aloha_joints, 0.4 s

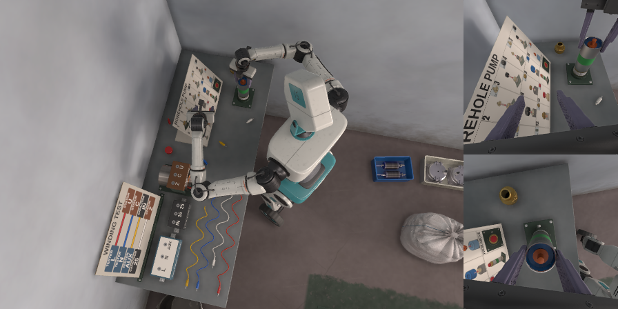R joints 81 26 -72 85 -100 102 134, 513 -128 183, 0 0 -100, -98 -21 0, 60. L joints 59 46 -47 107 -105 75 -1, 549 129 234, 40 -49 -78, -77 -63 0, 70. Torso joints 397. Base. Camera -99 541 1912, 22 -18 -96, -75 -66 -4
[1.031, 0.798, -0.817, 1.863, -1.836, 1.309, -0.020, 0.55, 1.406, 0.456, -1.265, 1.477, -1.743, 1.788, 2.343, 0.47, 0.397, 0.000, 0.000, 0.000]

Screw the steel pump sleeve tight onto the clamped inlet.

[1.031, 0.798, -0.817, 1.863, -1.836, 1.309, -0.020, 0.55, 1.388, 0.450, -1.238, 1.477, -1.762, 1.804, 2.874, 0.56, 0.397, 0.000, 0.000, 0.000]
